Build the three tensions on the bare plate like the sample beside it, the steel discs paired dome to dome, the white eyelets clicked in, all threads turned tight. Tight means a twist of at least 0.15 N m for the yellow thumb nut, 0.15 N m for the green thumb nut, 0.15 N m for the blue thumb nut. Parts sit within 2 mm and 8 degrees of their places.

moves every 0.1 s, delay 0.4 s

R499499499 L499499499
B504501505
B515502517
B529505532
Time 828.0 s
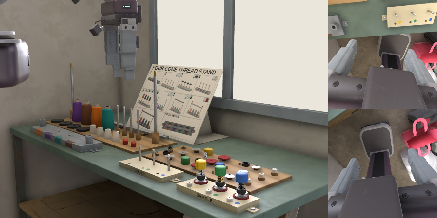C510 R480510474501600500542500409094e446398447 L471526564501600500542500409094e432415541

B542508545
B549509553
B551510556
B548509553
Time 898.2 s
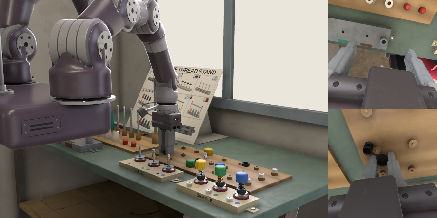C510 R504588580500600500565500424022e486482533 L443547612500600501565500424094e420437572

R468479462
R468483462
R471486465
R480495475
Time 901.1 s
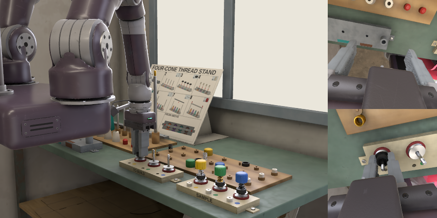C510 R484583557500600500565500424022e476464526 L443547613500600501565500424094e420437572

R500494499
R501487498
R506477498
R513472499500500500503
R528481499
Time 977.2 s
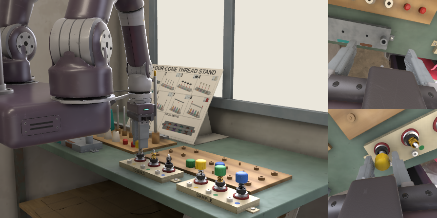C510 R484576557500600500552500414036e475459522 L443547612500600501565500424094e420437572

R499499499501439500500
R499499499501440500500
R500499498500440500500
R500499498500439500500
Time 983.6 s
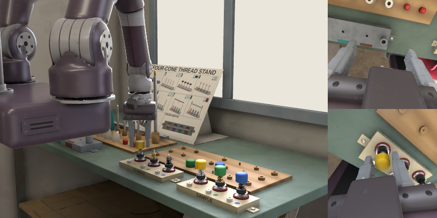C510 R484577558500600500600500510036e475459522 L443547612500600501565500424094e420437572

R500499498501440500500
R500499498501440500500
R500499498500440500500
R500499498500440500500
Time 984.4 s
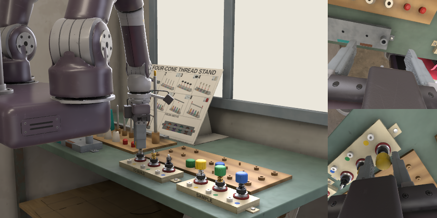C510 R484576557500600500468500595036e475459522 L443547612500600501565500424094e420437572

R500499498500524500500
R500499498500548499500
R500499499500559499500
R500499499499560500500
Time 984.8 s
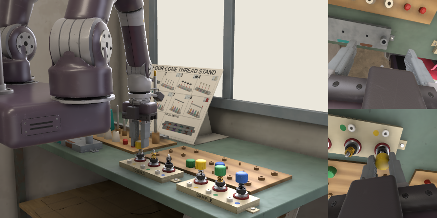C510 R484576557500600500414500550026e475459522 L443547613500600501565500424094e420437572

R500499499499560500500
R500500499499560500500
R500500499499561499500
R500500499499560500500
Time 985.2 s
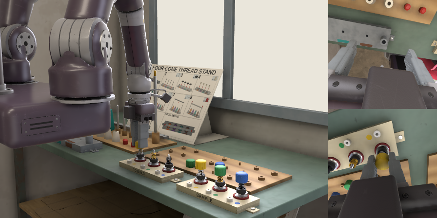C510 R484576557500600501443499582025e475459522 L443547613500600501565500424094e420437572

R500500499499560500500
R501500499499561500500
R501500499499561501500
R501500499499561501500
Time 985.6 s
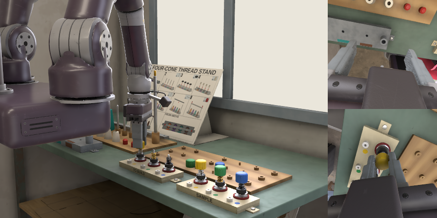C510 R484576557500600501539499592025e475459522 L443547612500600501565500424094e420437572

R501500499499560501500
R501500499500560500500
R501500498500561500500
R501500498500561500500
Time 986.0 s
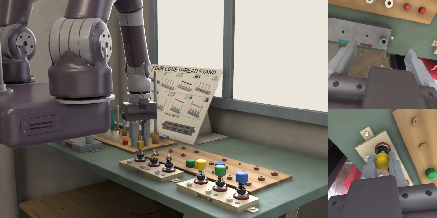C510 R484577557501600501593499538025e475459522 L443547612500600501565500424094e420437572

R501500498500560500500
R501500498500560500500
R501500498500560500500
R501500498499560500500
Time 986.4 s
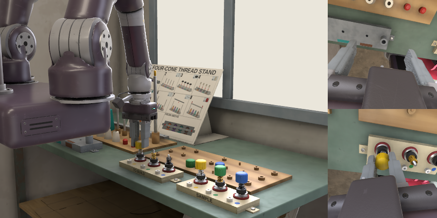C510 R484577557500600500581500441025e475459522 L443547612500600501565500424094e420437572

R501500498499561500500
R501500498499560499500
R500500498499560500500
R500500498499560500500
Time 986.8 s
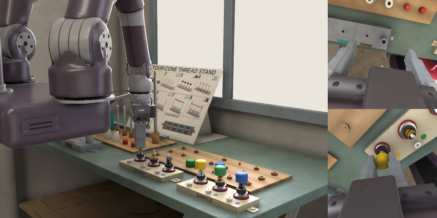C510 R484577557500600501505501400025e475459522 L443547612500600501565500424094e420437572

R500500498499561500500
R500500498499556500500
R500500498499535500500
R500500498499513500500
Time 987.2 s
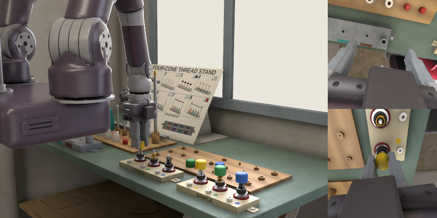C510 R484577557500600501425501434025e475459522 L443547612500600501565500424094e420437572

hold
hold
R501500498500476500511
R501500498500451501500
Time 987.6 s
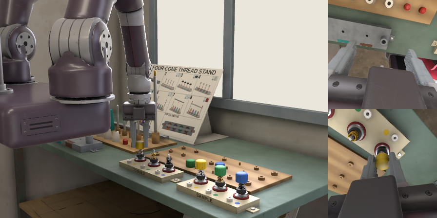C510 R484577557500600500400500503025e475459522 L443547612500600501565500424094e420437572

R501499499501441501500
R500499499501441500500
R500499499500441500500
R500499499500441500500
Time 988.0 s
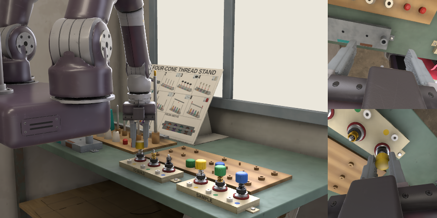C510 R484577557500600500400500492036e475459522 L443547612500600501565500424094e420437572

R500499500501441501500
R500499499501441501500
R500499499500441500500
R499499499500441500500
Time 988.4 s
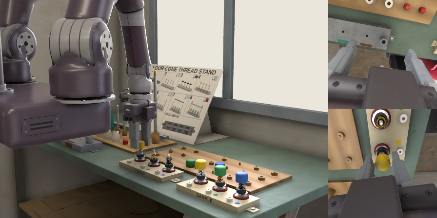C510 R484577557500600500443500418036e475459522 L443547612500600501565500424094e420437572

R499500500500441500500
R500500499501441500500
R500499499501441500500
R500499499500441500500
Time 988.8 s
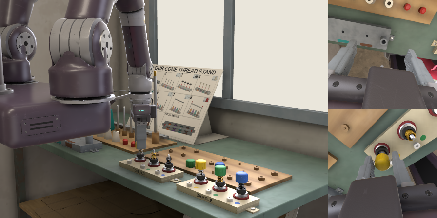C510 R484577557500600500527500404036e475459522 L443547612500600501565500424094e420437572

R499499499500441500500
R499499499500441501500
R499499499500442501500
R500499499501441500500
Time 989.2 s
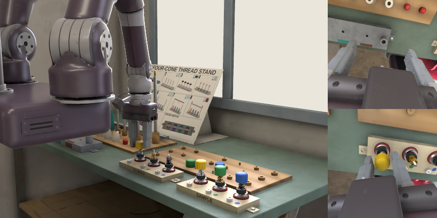C510 R484577557500600501592500460036e475460522 L443547612500600501565500424094e420437572

R500499498501441500500
R500499498501441500500
R500499498501441500500
R500499498500442500500
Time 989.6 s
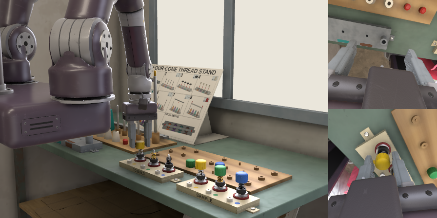C510 R484577557500600500594500535036e475460523 L443547612500600501565500424094e420437572

R500499499500441500500
R500499499501441500500
R500500498501441500500
R500500498500445500464
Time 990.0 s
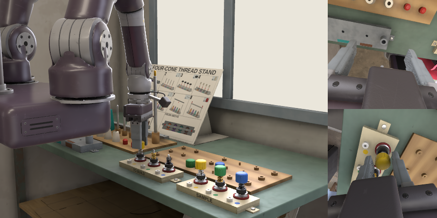C510 R484577557500600500522500598036e475459522 L443547612500600501565500424094e420437572

R500499499500466500500
R500499499500492501500
R500499499500523500500
R500499499500547500500
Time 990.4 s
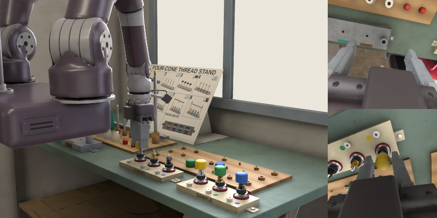C510 R484577557500600500439500579036e475459522 L443547612500600501565500424094e420437572

R500499499500558500500
R500499499500560500500
R500499499500559499500
R501499499500559499500
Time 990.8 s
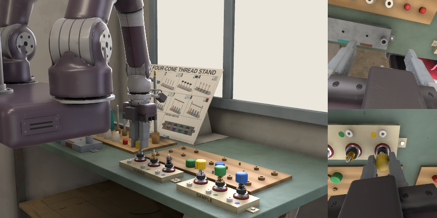C510 R484577557500600500422500563025e475460522 L443547613500600501565500424094e420437572

R501499499499559500500
R501499499499559500500
R501499499499559500500
R501499499499559500500
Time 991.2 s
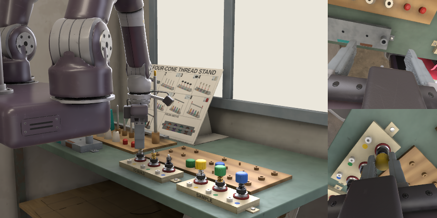C510 R484577557500600500506500600025e475460522 L443547612500600501565500424094e420437572

R501499498499559500500
R501499498499559500500
R501499498499559500500
R501499498499559500500
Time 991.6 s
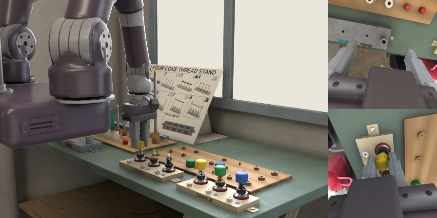C510 R484577558500600501581500559025e475460522 L443547612500600501565500424094e420437572

R501499498499559500500
R501499498500559500500
R501499498500560500500
R501499498499560500500
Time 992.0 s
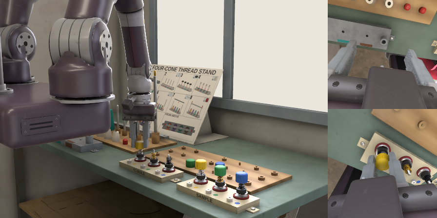C510 R484577558500600500597500475025e475460522 L443547613500600501565500424094e420437572

R501499498499559499500
R500499498499559499500
R500499498499559500500
R500499498499558500500
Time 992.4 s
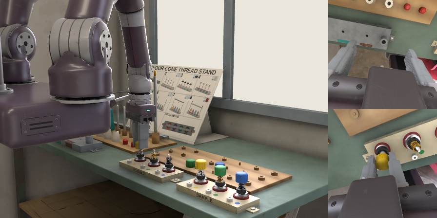C510 R484577557500600501542501409025e475460522 L443547612500600501565500424094e420437572

R500499498499550500500
R500499498499542500500
R500499498500532500500
R500499499500525500500
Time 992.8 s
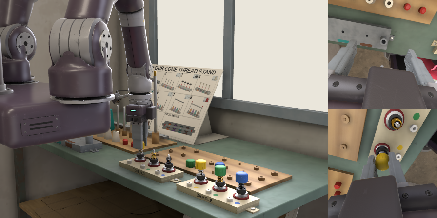C510 R484577557500600501466501406025e475460522 L443547612500600501565500424094e420437572

R500499499500515500500
hold
hold
R500499499500501500513
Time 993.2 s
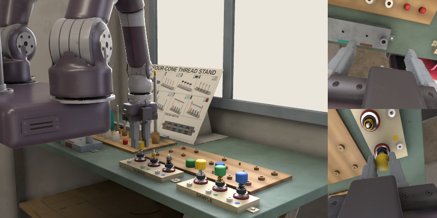C510 R484577557500600500413500452026e475460522 L443547612500600501565500424094e420437572

hold
hold
hold
R500498498
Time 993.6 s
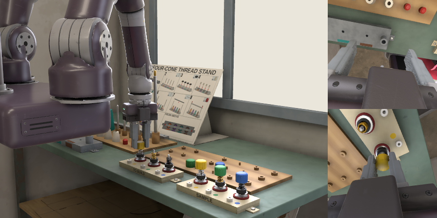C510 R484577557500600500407500463025e475460522 L443547612500600501565500424094e420437572

R500493499
R501486499500499500500
R505475497500496500500
R510469496500491500503
R516481494500476500500
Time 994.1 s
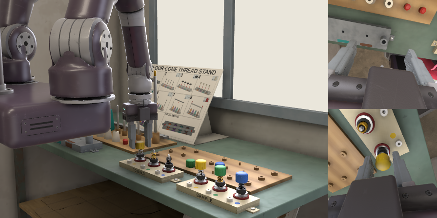C510 R484577557500600500407500464039e475459522 L443547612500600501565500424094e420437572

R522496493500461500500
R524505492500454500500
R524507492501454500500
R523508492501454500500
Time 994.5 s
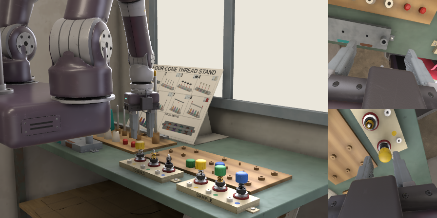C510 R485569557500600500408500460039e475453518 L443547613500600500565500424094e420437572

R523508492501453500500
R523508492500453500500
R524508492500453499500
R524508493501453499500
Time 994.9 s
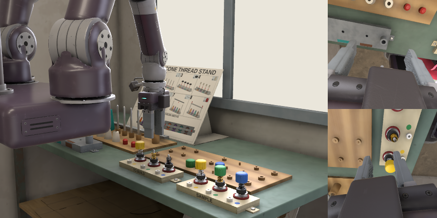C510 R496568553500600500451500413042e481453516 L443547613500600500565500424094e420437572

R523508492500453500500
R523507492500453500500
R522508492501453500500
R519508494501453500500
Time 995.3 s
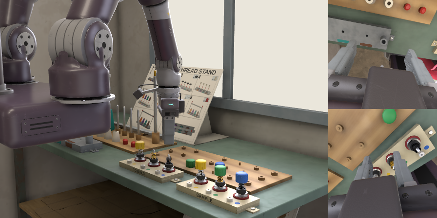C510 R506572550500600500519500402042e488457516 L443547612500600501565500424094e420437572

R516509494500453499500
R511508496501453499500
R506508497501453500500
R503506498500453500500
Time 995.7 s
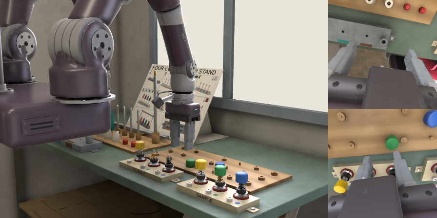C510 R516576548499600500578501437042e495461515 L443547612500600501565500424094e420437572

R501504498500457499500
R500501499501473499500
hold
R500499499500499500500
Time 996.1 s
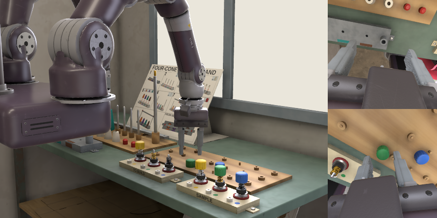C510 R522580546499600500600501503042e499464515 L443547612500600501565500424094e420437572

hold
hold
R499506499
R498512499
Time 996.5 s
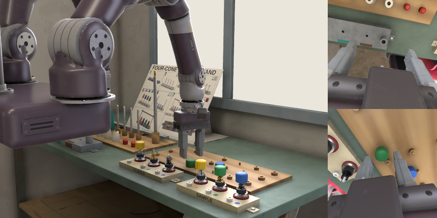C510 R522581546500600500590500543042e499465515 L443547612500600501565500424094e420437572

R498514500
R499513500
R500507499
hold
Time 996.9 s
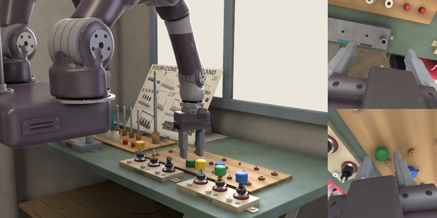C510 R522582546500600500590500543042e499466516 L443547612500600501565500424094e420437572

hold
R499499499500500500460
R499499499500500500460
R500499499500500500463
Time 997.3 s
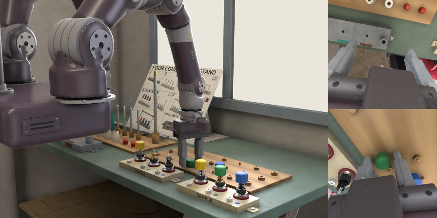C510 R521588546500600500591500542042e500470517 L443547612500600501565500424094e420437572

hold
hold
R499494499
R497487499
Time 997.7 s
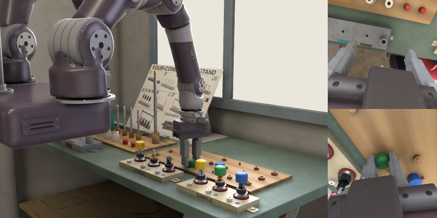C510 R521588546500600500591500542025e500470517 L443547612500600501565500424094e420437572

R487479499
R475474498
R463474497
R456478496
R456482496
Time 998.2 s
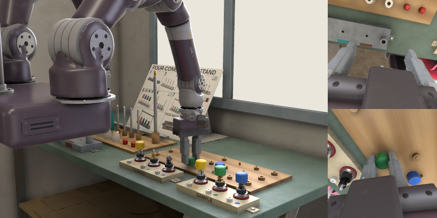C510 R521585546500600500591500542025e499468517 L443547612500600501565500424094e420437572

R460486496
R472495497
R485503498
R494504499
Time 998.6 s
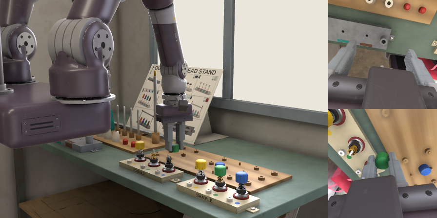C510 R507575545501600500591499542025e489457515 L443547612500600501565500424094e420437572

hold
hold
hold
R500502498
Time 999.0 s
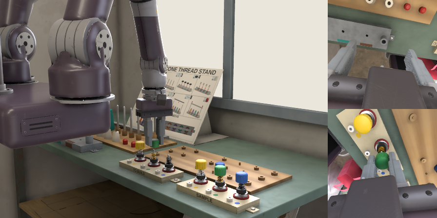C510 R495572545500600500591500542025e482453514 L443547612500600501565500424094e420437572

R500504498
R500505499
R500505499
R500505499
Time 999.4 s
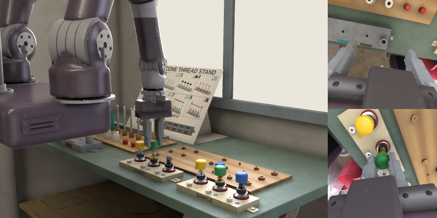C510 R494573545500600500591500542025e482454515 L443547612500600501565500424094e420437572

R500504499500504500500
R500502499500523499500
R500502499500544499500
R500502499500555500500
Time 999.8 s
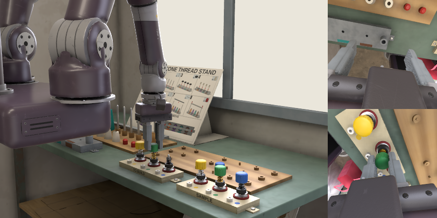C510 R494575545500600500591500542025e482455516 L443547612500600501565500424094e420437572

R500502499500557500500
R500502499500557499500
R500502499500557499500
R500502499499557499500
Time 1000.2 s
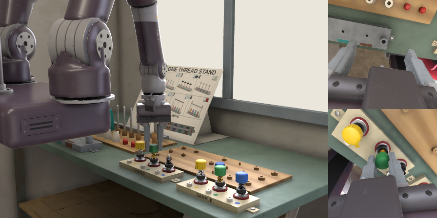C510 R494576545500600500600500501025e482456516 L443547612500600501565500424094e420437572

R500502499499557500500
R500502499499557500500
R500502498499558499500
R500502498499557499500
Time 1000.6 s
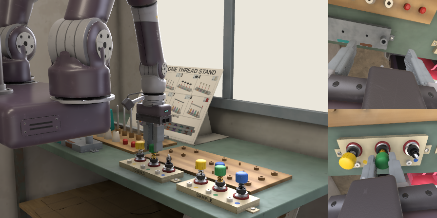C510 R494576545500600501567501426025e483456516 L443547612500600501565500424094e420438572

R500502498499556500500
R500502498499557500500
R500502498499558500500
R500502498499557500500
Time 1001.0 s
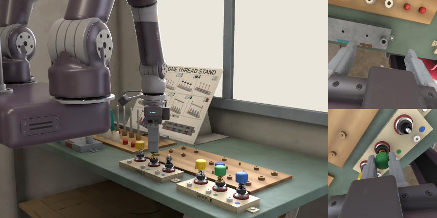C510 R494576545500600501490501401025e483456516 L443547612500600501565500424094e420438572

R500502498499557500500
R500503498499557500500
R500503498499553500500
R500502498500534500500
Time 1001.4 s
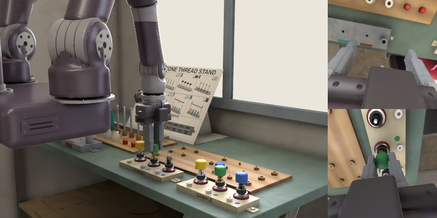C510 R494576545500600501419501441025e482456516 L443547612500600501565500424094e420438572

hold
hold
hold
R500502498500476500511
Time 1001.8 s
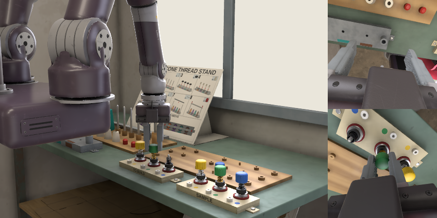C510 R495576545500600500401500514025e482456516 L443547612500600501565500424094e420437572

R500502498500451500500
R500502498500440501500
R500500499500440501500
R500499499500439500500
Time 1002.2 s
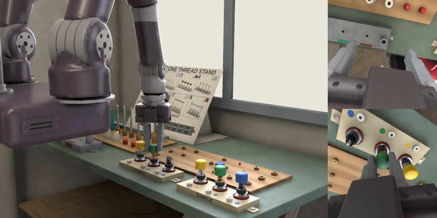C510 R495576545500600501401500515025e482456516 L443547612500600501565500424094e420438572

R499499499501439500500
R499499499501439500500
R500499499500440500500
R500499499500440500500
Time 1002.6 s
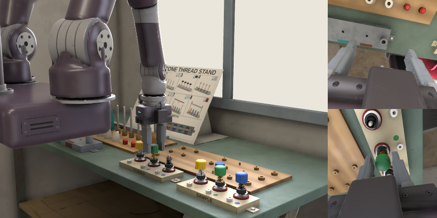C510 R495577545500600500425500434036e483456517 L443547612500600501565500424094e420437572

R500499499500440501500
R500499499500440501500
R500499499501440500500
R500500499501440500500
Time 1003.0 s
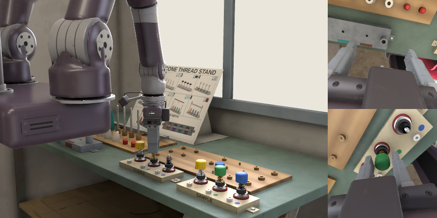C510 R494577545500600500494500400036e482456516 L443547612500600501565500424094e420437572

R499500499500440500500
R499499499500440500500
R500499499500439500500
R500499498500440500500
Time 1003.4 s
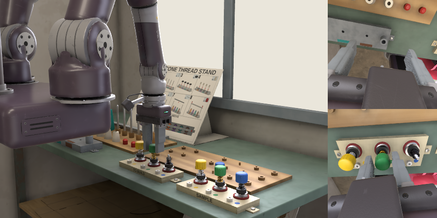C510 R495576545500600501582500442036e482456516 L443547612500600501565500424094e420437572

R500499498500440500500
R500499499501439501500
R500499499501439501500
R500499499500440500500
